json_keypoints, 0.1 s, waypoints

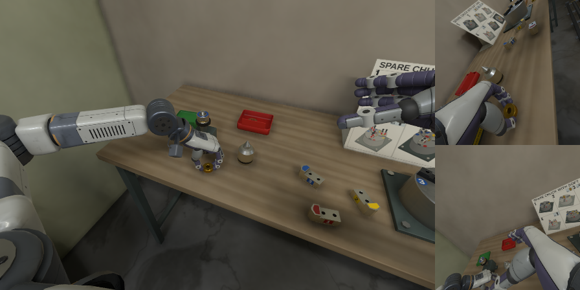R 421 -43 1183, 21 88 -42, 97 -22 1, 96, tips 15 -12 123, 21 106 124, 4 106 125, -13 107 122, -28 104 102. L 480 230 858, 0 0 -100, -64 77 0, 26, tips 15 -26 124, 24 -67 125, 7 -68 126, -9 -40 59, -21 -40 54. Camera 126 35 1318, 67 31 -68, 42 -91 0
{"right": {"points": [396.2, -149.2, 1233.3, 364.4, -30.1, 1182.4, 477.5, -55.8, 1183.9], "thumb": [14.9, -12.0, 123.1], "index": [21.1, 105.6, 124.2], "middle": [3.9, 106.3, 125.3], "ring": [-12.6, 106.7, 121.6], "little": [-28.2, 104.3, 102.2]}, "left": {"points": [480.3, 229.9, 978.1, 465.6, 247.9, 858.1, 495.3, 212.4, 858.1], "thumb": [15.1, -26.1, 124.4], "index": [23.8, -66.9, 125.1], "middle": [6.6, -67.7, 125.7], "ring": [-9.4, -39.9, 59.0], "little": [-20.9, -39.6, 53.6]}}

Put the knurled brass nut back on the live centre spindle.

{"right": {"points": [396.0, -149.3, 1233.3, 364.3, -30.2, 1182.5, 477.4, -56.0, 1184.0]}, "left": {"points": [483.3, 231.4, 1016.4, 471.1, 241.7, 896.4, 496.3, 221.6, 896.4], "thumb": [16.3, -44.1, 119.5], "index": [22.7, -58.9, 122.9], "middle": [5.5, -57.7, 121.7], "ring": [-9.4, -41.0, 56.9], "little": [-21.0, -40.6, 51.6]}}
